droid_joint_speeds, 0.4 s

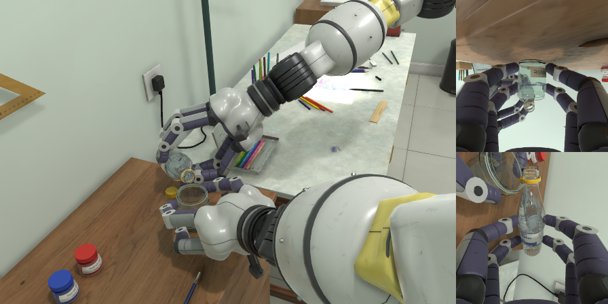R joints 91 -7 -108 60 51 -28 69, 970 319 88, 65 54 -53, 51 20 84, 52, tips 29 -39 234, 29 38 234, -29 39 234, -29 -40 234. L joints -59 129 24 110 -35 -23 54, 865 407 48, 81 -38 -45, 42 91 0, 62, tips 29 44 234, 29 -44 234, -29 -44 234, -29 44 234. Torso joints 584. Camera 464 926 653, 42 -70 -57, -88 -47 -6

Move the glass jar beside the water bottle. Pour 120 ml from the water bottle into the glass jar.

[0.03, -0.03, -0.03, 0.07, -0.40, -0.18, 0.13, 0.82, 0.000, 0.000, 0.000, 0.000, 0.000, 0.000, 0.000, 0.000, 0.000, 0.000, 0.000, 0.000, 0.00, 0.00, 0.00, 0.00, 0.00, 0.00, 0.00, 0.77, 0.000, 0.000, 0.000, 0.000, 0.000, 0.000, 0.000, 0.000, 0.000, 0.000, 0.000, 0.000, 0.000]
